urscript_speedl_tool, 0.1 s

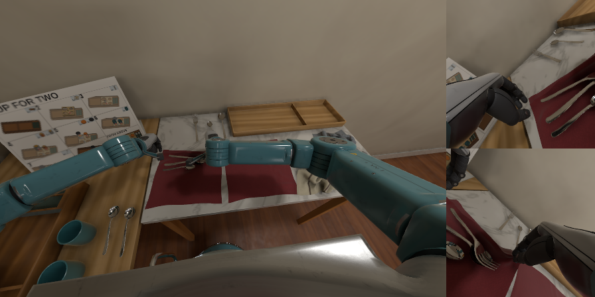R -47 492 375, -2 98 20, -13 -21 97, 0, tips 12 42 125, 21 49 125, 5 52 126. L -271 501 363, -1 99 11, 13 11 -99, 12, tips 14 -32 124, 22 -61 126, 4 -59 125. Base. Camera 1402, 0 79 61, 100 0 0

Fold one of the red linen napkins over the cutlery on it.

speedl(in_tool([0.000, 0.000, 0.000, 0.00, 0.00, 0.00]), a=5) # right
rq_move(255) # right
set_thumb([0.000, 0.000, 0.000]) # right
set_index([0.000, 0.000, 0.000]) # right
set_middle([0.000, 0.000, 0.000]) # right
speedl(in_tool([0.009, -0.017, 0.036, -0.20, 0.03, -0.02]), a=5) # left
rq_move(194) # left
set_thumb([0.000, 0.032, -0.005]) # left
set_index([-0.010, -0.041, 0.000]) # left
set_middle([0.000, -0.037, -0.001]) # left
set_base([0.000, 0.000, 0.00])
